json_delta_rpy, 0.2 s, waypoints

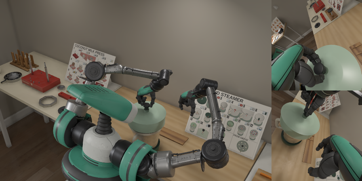R 476 -193 312, -1 -1 -100, 27 96 -1, 35, tips 15 12 125, 15 81 126, 6 44 74, -10 40 66, -21 39 60. L 421 16 302, 0 0 -100, 12 -99 0, 32, tips 15 -20 124, 24 -65 125, 6 -67 125, -10 -40 66, -21 -39 60. Base. Camera -665 -751 1234, 67 51 -54, 60 -80 -2

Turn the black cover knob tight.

{"right": {"position": {"x": -0.1, "y": -0.6, "z": 0.0}, "thumb": {"thumb_x": 0.2, "thumb_y": -0.4, "thumb_z": 0.0}, "index": {"index_x": 0.0, "index_y": 0.2, "index_z": 0.0}, "middle": {"middle_x": 0.0, "middle_y": 0.0, "middle_z": -0.7}, "ring": {"ring_x": 0.0, "ring_y": 0.1, "ring_z": 0.1}, "little": {"little_x": 0.3, "little_y": -0.1, "little_z": -0.1}}, "left": {"position": {"x": 0.1, "y": -0.9, "z": -0.3}, "rotation": {"roll": 0.0, "pitch": 0.0, "yaw": -0.2}, "grip": 0.15, "thumb": {"thumb_x": 1.0, "thumb_y": -10.0, "thumb_z": -1.0}, "index": {"index_x": 0.0, "index_y": 3.0, "index_z": -1.0}, "middle": {"middle_x": 0.0, "middle_y": 3.0, "middle_z": -1.0}, "ring": {"ring_x": 0.0, "ring_y": 0.0, "ring_z": -1.0}, "little": {"little_x": 0.0, "little_y": 0.0, "little_z": -1.0}}, "base": {"forward": -0.1, "left": -0.1, "turn_left": 0.0}}
